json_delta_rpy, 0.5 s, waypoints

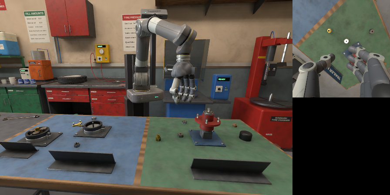R 602 18 1080, 1 0 -100, -39 92 0, 38, tips 0 -31 175, 30 29 178, 0 30 178, -30 30 178. Base. Camera 1141 -370 1261, -90 34 -26, 36 93 -1

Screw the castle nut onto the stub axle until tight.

{"arm": {"position": {"x": -49.4, "y": -188.4, "z": -27.5}, "rotation": {"roll": -0.2, "pitch": 0.4, "yaw": -14.2}, "grip": 0.26, "thumb": {"thumb_x": 0.0, "thumb_y": -0.9, "thumb_z": 0.1}, "index": {"index_x": 0.0, "index_y": 0.8, "index_z": 0.4}, "middle": {"middle_x": 0.0, "middle_y": 0.1, "middle_z": 0.2}, "ring": {"ring_x": 0.0, "ring_y": 0.5, "ring_z": 0.1}}, "base": {"forward": 0.1, "left": 0.0, "turn_left": 0.0}}
